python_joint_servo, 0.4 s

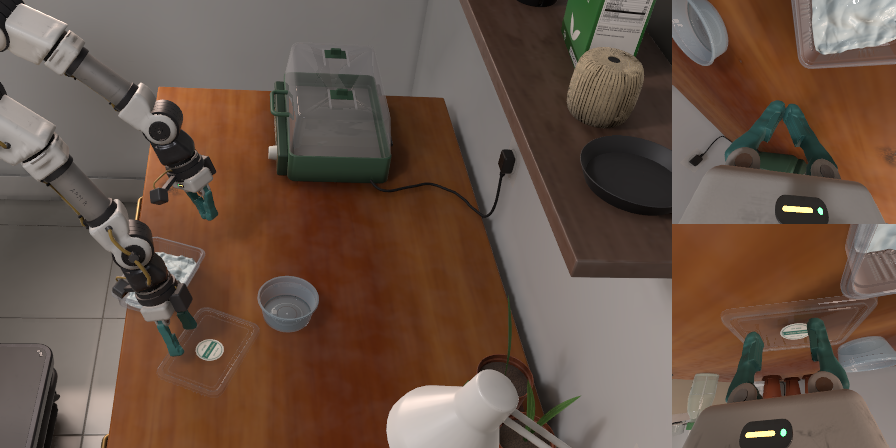R joints 2 44 -4 99 -18 14 28, 563 -253 36, 38 -16 -91, 29 96 -5, 50. L joints -32 46 -18 82 26 29 45, 600 -16 107, 41 -16 -90, -59 70 -40, 0. Torso joints 571. Camera 642 -1236 1141, 12 75 -65, 99 -8 9
right.servo_j([0.042, 0.767, -0.073, 1.726, -0.314, 0.250, 0.483])
right.gripper.move(0.050)
left.servo_j([-0.553, 0.798, -0.307, 1.429, 0.451, 0.512, 0.784])
left.gripper.move(0.000)
torso.move(0.571)

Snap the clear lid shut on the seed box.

right.servo_j([0.126, 0.737, -0.022, 1.733, -0.439, 0.265, 0.248])
right.gripper.move(0.036)
left.servo_j([-0.572, 0.820, -0.337, 1.404, 0.492, 0.495, 0.905])
